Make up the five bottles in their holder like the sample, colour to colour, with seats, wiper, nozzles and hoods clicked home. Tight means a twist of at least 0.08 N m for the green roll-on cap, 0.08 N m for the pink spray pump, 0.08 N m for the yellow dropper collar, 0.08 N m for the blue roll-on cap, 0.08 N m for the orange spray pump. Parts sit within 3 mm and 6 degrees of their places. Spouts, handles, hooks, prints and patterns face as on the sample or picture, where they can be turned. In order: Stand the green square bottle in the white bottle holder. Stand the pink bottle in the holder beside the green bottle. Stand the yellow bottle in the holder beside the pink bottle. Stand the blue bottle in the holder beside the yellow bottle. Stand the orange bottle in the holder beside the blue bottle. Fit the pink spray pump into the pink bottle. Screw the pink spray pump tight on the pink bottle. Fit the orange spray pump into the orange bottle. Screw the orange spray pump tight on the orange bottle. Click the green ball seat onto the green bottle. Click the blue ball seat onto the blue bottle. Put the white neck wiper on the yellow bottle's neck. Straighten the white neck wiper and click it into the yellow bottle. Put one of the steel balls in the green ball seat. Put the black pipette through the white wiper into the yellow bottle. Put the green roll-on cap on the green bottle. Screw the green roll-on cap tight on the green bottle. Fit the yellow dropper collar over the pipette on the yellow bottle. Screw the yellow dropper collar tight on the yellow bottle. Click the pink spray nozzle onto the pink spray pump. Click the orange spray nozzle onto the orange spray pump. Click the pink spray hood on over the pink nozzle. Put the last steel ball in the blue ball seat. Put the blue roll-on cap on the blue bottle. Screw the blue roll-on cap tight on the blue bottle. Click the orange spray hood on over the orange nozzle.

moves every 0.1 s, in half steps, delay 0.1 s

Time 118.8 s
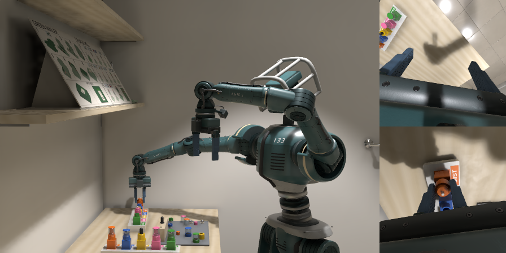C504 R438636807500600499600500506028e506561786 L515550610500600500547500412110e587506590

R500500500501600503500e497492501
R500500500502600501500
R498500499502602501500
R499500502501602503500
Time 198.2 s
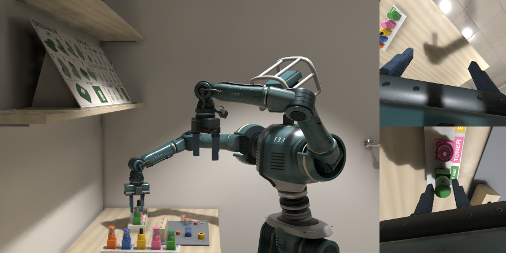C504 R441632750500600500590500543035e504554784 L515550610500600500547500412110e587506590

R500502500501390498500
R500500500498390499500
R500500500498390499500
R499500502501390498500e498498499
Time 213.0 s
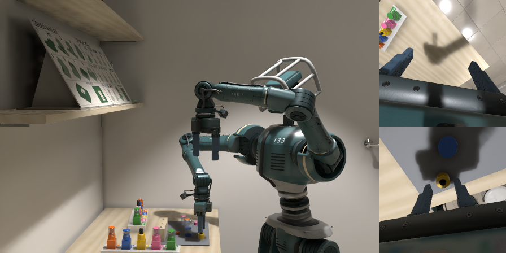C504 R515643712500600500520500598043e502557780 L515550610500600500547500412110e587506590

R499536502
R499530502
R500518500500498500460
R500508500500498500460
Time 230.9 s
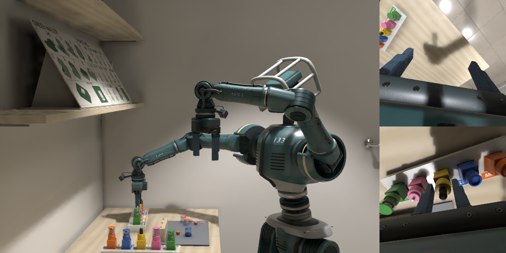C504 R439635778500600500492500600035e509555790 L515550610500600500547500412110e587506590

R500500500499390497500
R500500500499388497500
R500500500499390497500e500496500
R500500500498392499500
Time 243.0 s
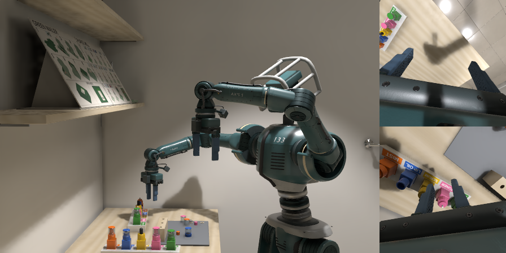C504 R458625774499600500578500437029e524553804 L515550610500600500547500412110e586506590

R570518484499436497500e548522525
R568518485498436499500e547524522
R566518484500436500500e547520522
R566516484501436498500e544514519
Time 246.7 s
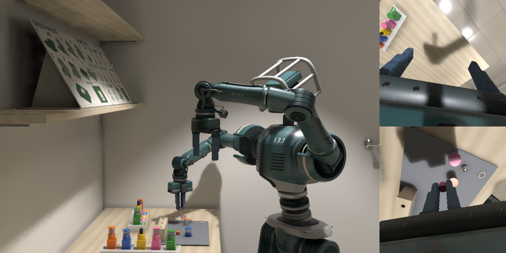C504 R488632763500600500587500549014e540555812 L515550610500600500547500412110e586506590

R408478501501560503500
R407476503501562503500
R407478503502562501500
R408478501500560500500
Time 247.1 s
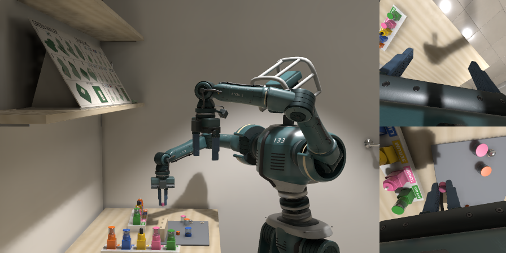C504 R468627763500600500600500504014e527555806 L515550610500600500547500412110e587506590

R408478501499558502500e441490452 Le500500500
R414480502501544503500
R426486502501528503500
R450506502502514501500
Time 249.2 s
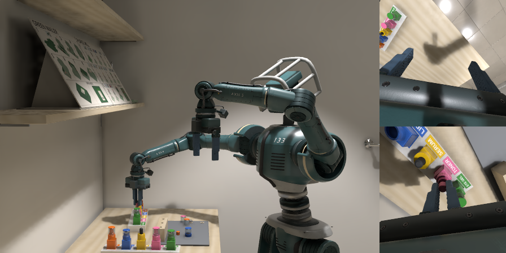C504 R440628764500600500590500457014e509555790 L515550610500600500547500412110e586506590

hold
R499508502
R501514503
R502520501
R501528503
R501534503
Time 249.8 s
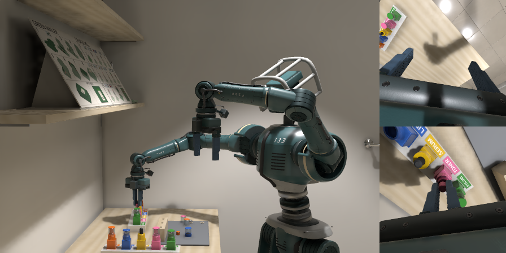C504 R440629764499600500590501457014e509555790 L515550610500600500547500412110e586506590

R501538503
R501538503
hold
hold
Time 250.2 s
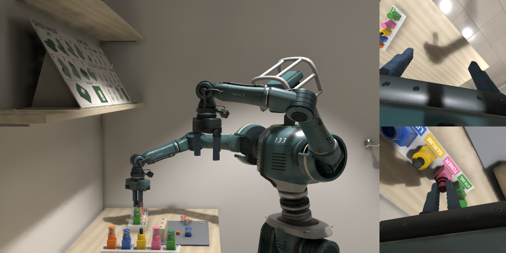C504 R440630764499600500590501456014e508556789 L516550610500600500547500412110e587506590

hold
R503522503
R503516503
R501508503
R501504503501500498511
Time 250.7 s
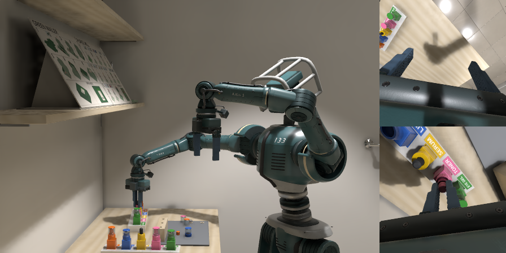C504 R440630764499600500590501457014e508556789 L515550610500600500547500412110e587507590

R501502503
hold
hold
R500494500501500498505
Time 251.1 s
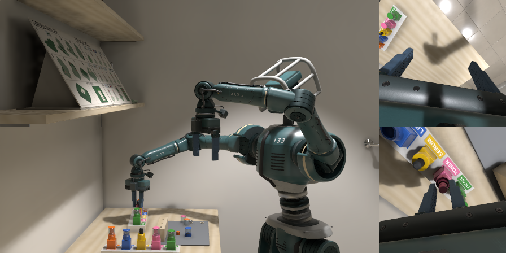C504 R440631764500600500590500457025e509556790 L515550610500600500547500412110e586507590

R501470498
R507446494500496500500
R527450478500478500500
R547472460500456500500
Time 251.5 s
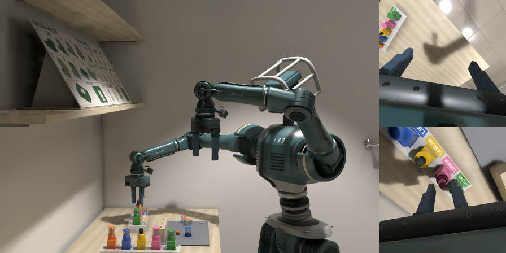C504 R441625764500600500591500458030e509554791 L515550610500600500547500412110e586506590

R550496457500444500500
R546510462498440499500
R546516464499438497500
R543514465501436498500
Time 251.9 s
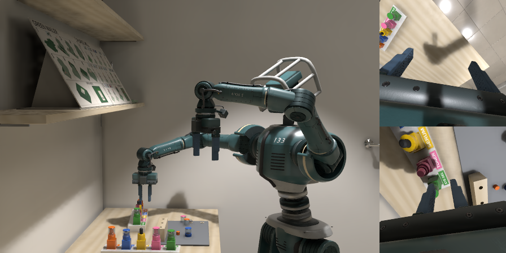C504 R451622755499600500600501495030e514554795 L515550610500600500547500412110e586506590

R543514465501436498500e506496507
R543514465498438499500
R544516463498438499500
R546516464501438498500
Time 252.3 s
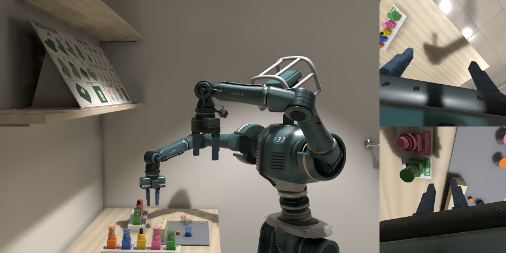C504 R461625748500600500591500542030e516553797 L515549610500600500547500412110e587506589

R543514465501438498500
R543514465498438499500
R544514463498436499500
R543514465500438500500
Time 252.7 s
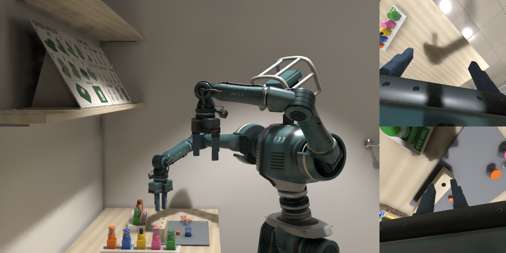C504 R471628740500600500562500579030e516554797 L515550610500600500547500412110e587506589

R544514463501438498500
R543514465501438498500e489498489 Le499500502
R543516465498438499500e487498489
R541520466498438499500e486500486
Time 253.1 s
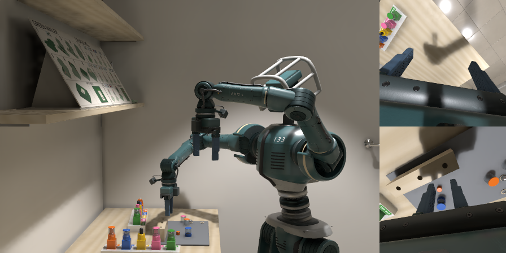C504 R480631732500600501519499598030e514555796 L515550610500600500547500412110e587506589

R537536471500446500500
R530552477500458500500
R518552486501478498500
R507542494500492500500
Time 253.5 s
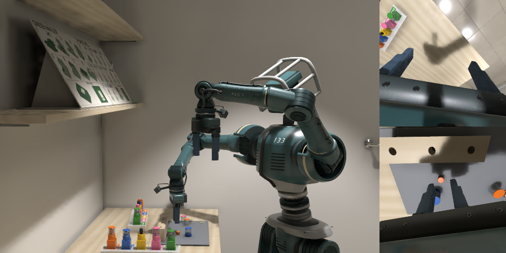C504 R488639726500600500478500598030e511556792 L515550610500600500547500412110e587506590

R502522501
R502506501
R500500500
hold
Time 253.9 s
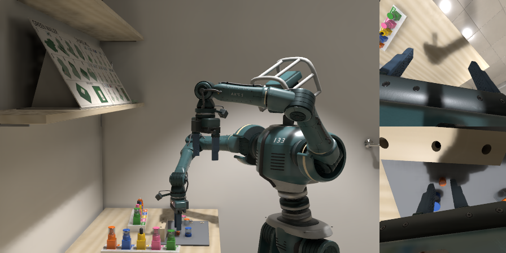C504 R489645725500600500475500597030e509558790 L515550610500600500547500412110e587506590

R500502500
R500516500
R502528501
R502528501
R500520500500500500470
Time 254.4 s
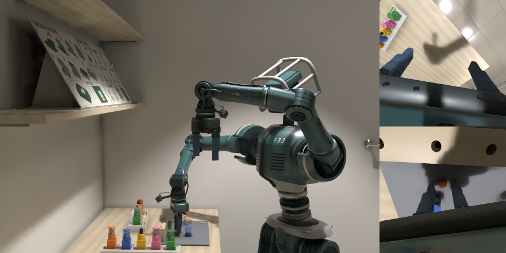C504 R489648725500600500475500597030e509559789 L515550610500600500547500412110e587506590

R500510500
hold
hold
hold
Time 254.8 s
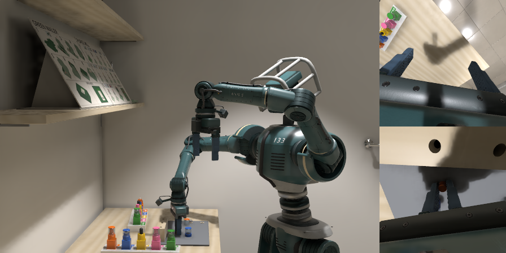C504 R489651725500600500475500597015e508560788 L515550610500600500547500412110e587506590

hold
R500496500
R497472503
R493444508500498500500
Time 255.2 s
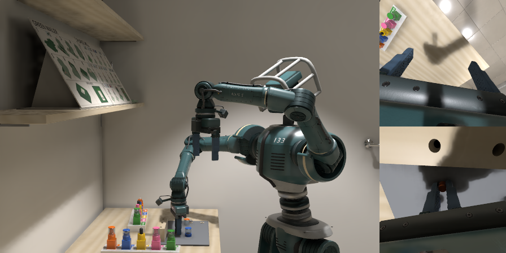C504 R489650725500600500475500597014e508559789 L515550610500600500547500412110e587506590

R483428528501488498500
R472426547501474498500
R462442561501456498500
R457462569501442498500
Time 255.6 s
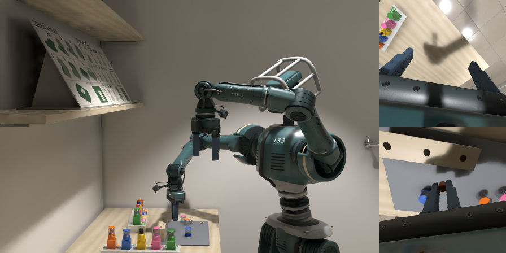C504 R485634733500600500461500592014e514556796 L515550610500600500547500412110e587506590

R456476571500436500500
R457482569500434500500
R457482569500434500500
R457482569501434498500
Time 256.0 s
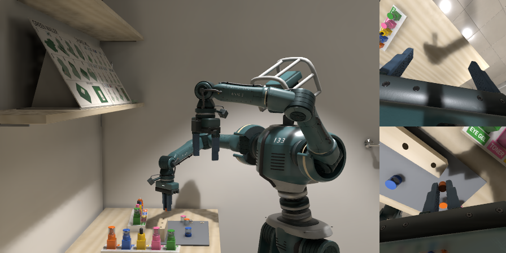C504 R475629748500600500423500564014e522555802 L515550610500600500547500412110e587506590

R457482569501434498500
R457482569500434500500
R459482570500434500500
R457482569500434500500
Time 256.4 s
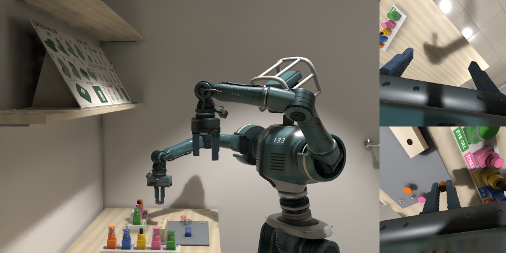C504 R466625763500600500402500520014e526555805 L515550610500600500547500412110e587506590

R457482569500434500500
R457482569502434501500
R459482570503434499500
R457480569501434498500
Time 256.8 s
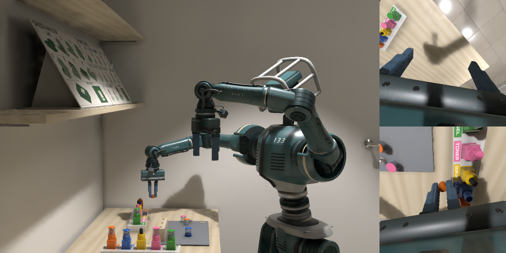C504 R456621778500600500404500472014e526554805 L515550610500600500547500412110e587506590

R457480569500434500500
R457482569500434500500
R456484571500434500500e469490475 Le500500500
R455490575501436498500
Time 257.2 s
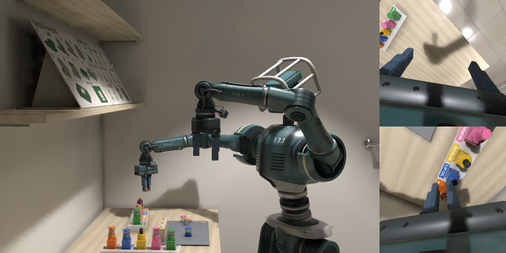C504 R447617793500600499428500430014e522554802 L515550610500600500547500412110e587506590

R458510567502452501500
R467534554502470501500
R480544535502484501500
R492540514
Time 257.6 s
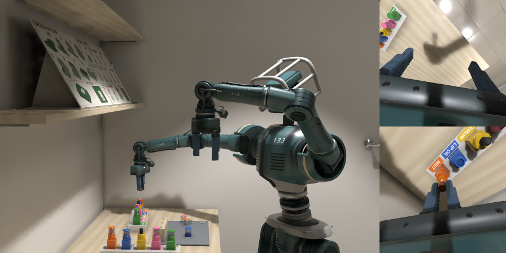C504 R438621806500600500453500412014e512554794 L515550610500600500547500412110e587506590

R499524504
hold
hold
hold
R499506502500502500500
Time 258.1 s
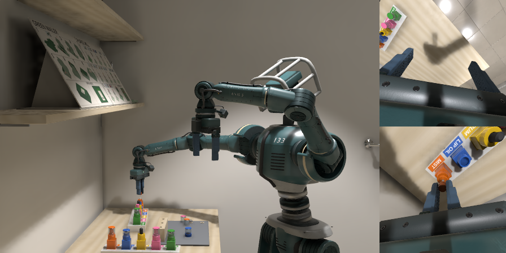C504 R438625807500600500454500411014e510556791 L515550610500600500547500412110e587506590

R497512501500504500500
R498516499
R500514500
R500510500
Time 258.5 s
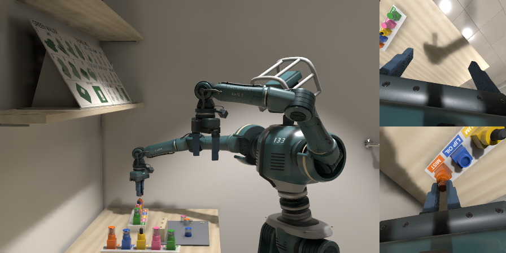C504 R438628807500600500453500412014e509557790 L515550610500600500547500412110e587506590

R498506499
R500506500
R500506500
hold
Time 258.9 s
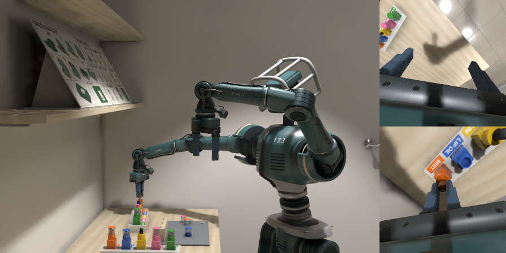C504 R438629807500600500453500412014e509558790 L515550610500600500547500412110e587506590

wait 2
R500506500
R500510500
R500518500
R501526503
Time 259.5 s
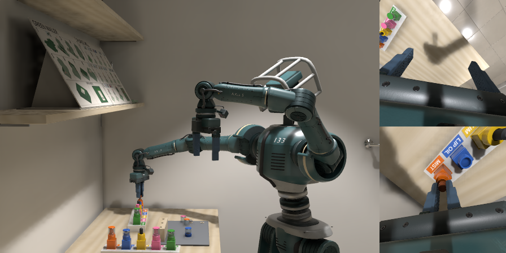C504 R437629807500600500452500412014e509558789 L515550610500600500547500412110e587506590

R501532503
R499538502
R500534500
hold
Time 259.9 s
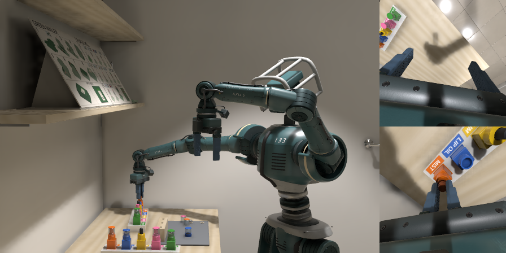C504 R437631807499600500452499412015e508559788 L516550610499600500547500412110e587506590

hold
R502522501
R502516501
R500508500
R500504500501500498510
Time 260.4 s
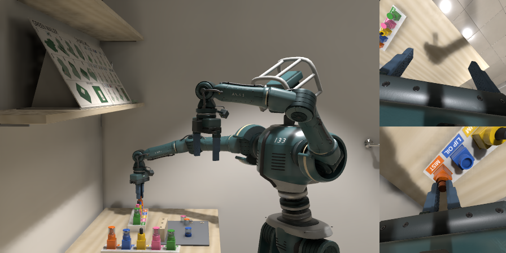C504 R437631807499600500452500412014e508559789 L515550610500600500547500412110e587506590

R502502501
hold
hold
R500496500
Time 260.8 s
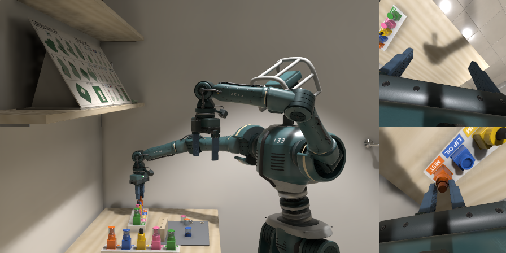C504 R438631807500600500452500412024e509559789 L515550610500600500547500412110e587506590

R506476496
R517458489500500500517
R539466476
R560488465
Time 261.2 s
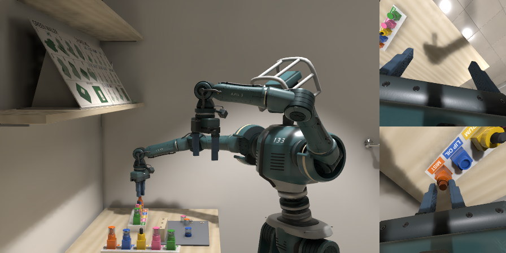C504 R439626806500600500452500412027e512556793 L515550610500600500547500412110e587506590

R572504457
R578514452
R583520450498500499500
R586524449
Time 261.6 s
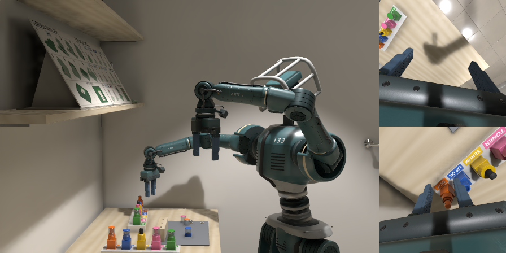C504 R454626798500600501452501412041e527555806 L515550610500600500547500412110e587506590

R586526449e560506527
R586526449e556512521
R584526448e551508519
R582526447498498499500
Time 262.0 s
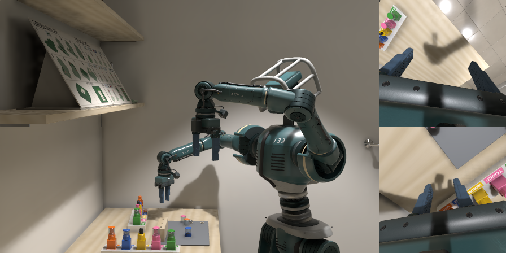C504 R473631787500600501452501412041e541556813 L515550610500600500547500412110e587507590

R577528454
R568528462
R550526470
R533526480
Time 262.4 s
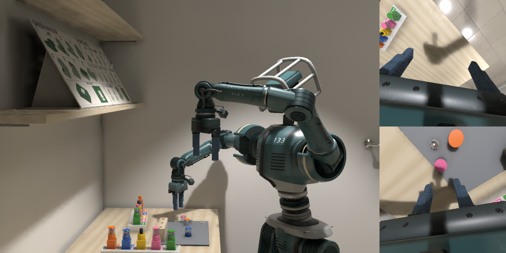C504 R489637777500600501453500412041e549556815 L515550610500600500547500412110e587506590

R519522490
hold
hold
hold
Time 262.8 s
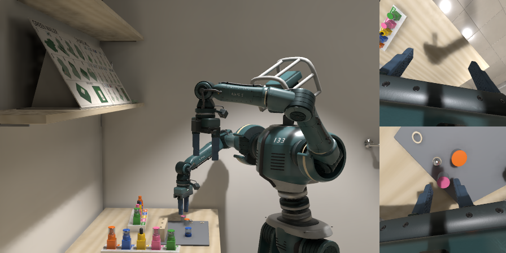C504 R494641774500600500453500412041e549555815 L515550610500600500547500412110e587506590

R500522500
R498542499
R498540499
R500528500
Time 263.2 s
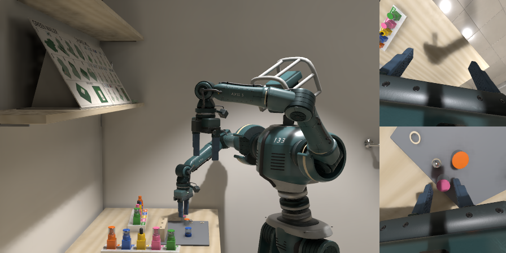C504 R494645774500600500453500412041e547555815 L515550610500600500547500412110e587506590

R502514501
hold
hold
R500500500500500500460
R500500500500500500460
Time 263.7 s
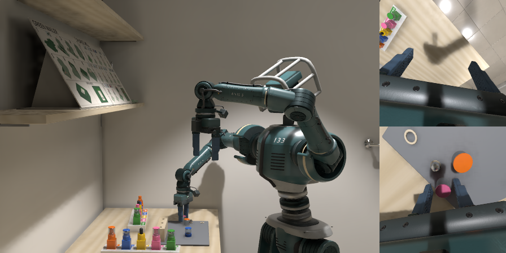C504 R494649774500600500453500412041e545555814 L515550610500600500547500412110e587506590

R500500500500500500460
hold
hold
hold
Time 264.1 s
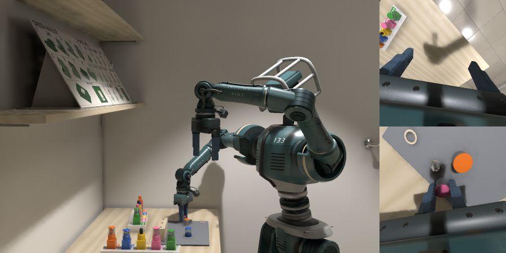C504 R494649774500600500453500412026e545555814 L515550610500600500547500412110e587506590

R498496499
R496476499
R493452497e523506507
R478434496e516510504
R460424491
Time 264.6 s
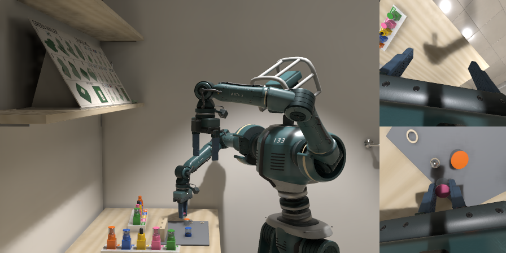C504 R493644774500600500453500412026e547556815 L515550610500600500547500412110e587506590

R442430489
R427442485
R415454483
R410464483
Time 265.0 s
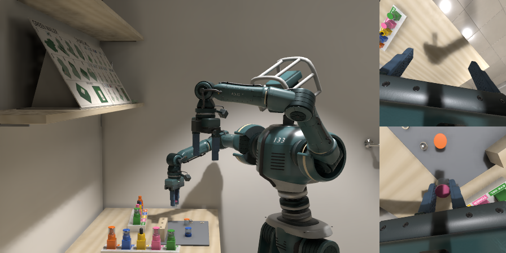C504 R482629772500600500453500412026e542556813 L515550610500600500547500412110e587506590

R406472484
R406476484
R408480483
R410482483
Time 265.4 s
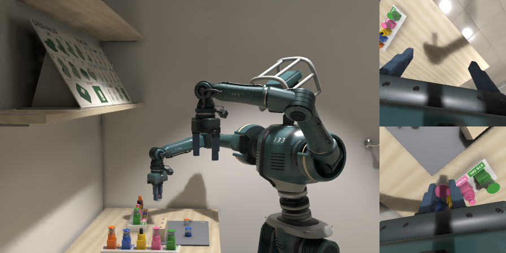C504 R461622768501600500453500412026e525554805 L515550610500600500547500412110e587506590

R418486484
R432492487
R452504492
R472512496
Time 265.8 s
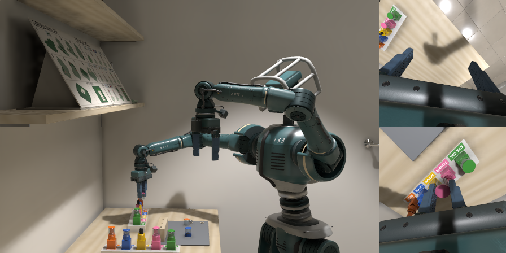C504 R444619764501600500453500412026e512553793 L515550610500600500547500412110e587506590

R485510499
hold
hold
hold
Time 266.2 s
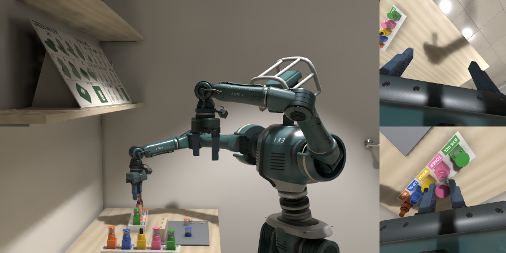C504 R440620764500600500453500412026e509554790 L515550610500600500547500412110e587506590

R502504501
R504508501
R504516501
R501522503
R499524502e497500497
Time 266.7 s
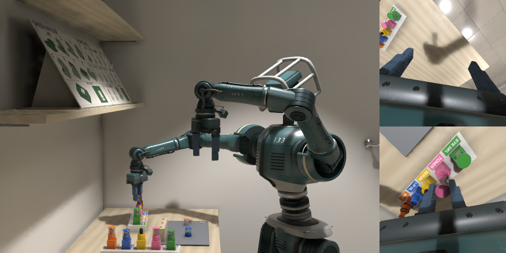C504 R440622764500600500453500412026e509554790 L515550610500600500547500412110e587506590

R500524500e495500496
R501518498e495502496
R500514500
R500510500
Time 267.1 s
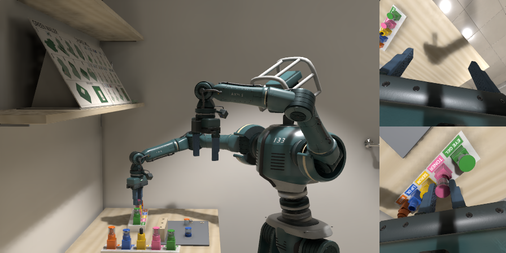C504 R440627764500600500453500412026e509555790 L515550610500600500547500412110e587506590

R500508500
R500506500
R500506500
R500508500
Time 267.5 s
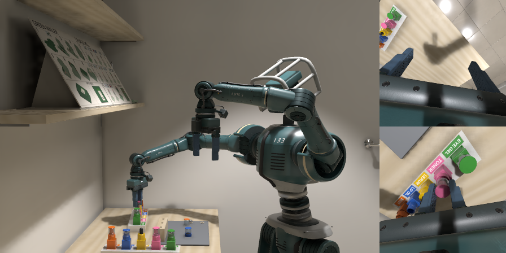C504 R440629764500600500453500412026e508555789 L515550610500600500547500412110e587506590

R500506500
R500504500
hold
hold
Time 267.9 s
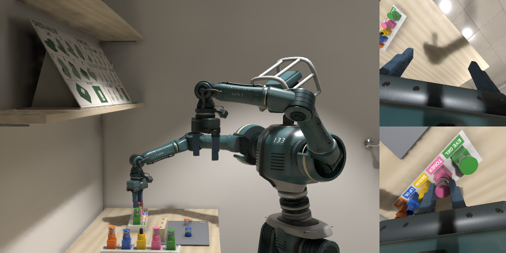C504 R440630764500600500453500412026e508555789 L515550610500600500547500412110e587506590

R499504502
R499508502
R502512501
R502520501
